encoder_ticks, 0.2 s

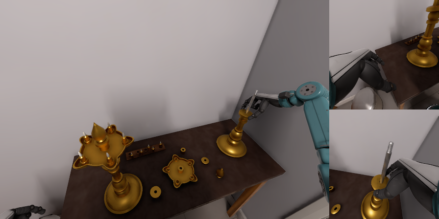R joints 26 49 23 75 68 -81 1, 501 -542 246, 13 48 -86, 96 -26 0, 34, tips 16 13 124, 15 78 125, 6 45 63. L joints -24 49 14 123 66 -48 18, 363 304 125, -1 -49 -87, -100 2 0, 48, tips 15 -4 125, 15 -90 126, 6 -44 74. Torso joints 323. Base. Head -18 38. Camera 145 -27 652, 75 -24 -62, -31 -95 0
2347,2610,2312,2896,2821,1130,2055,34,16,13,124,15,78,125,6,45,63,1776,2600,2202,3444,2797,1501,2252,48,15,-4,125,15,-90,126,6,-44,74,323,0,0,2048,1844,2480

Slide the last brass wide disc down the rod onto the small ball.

2348,2611,2311,2897,2821,1130,2056,20,15,13,124,15,77,125,6,45,63,1786,2617,2198,3425,2854,1501,2214,48,15,-4,125,15,-90,126,6,-44,74,323,0,0,2048,1844,2480
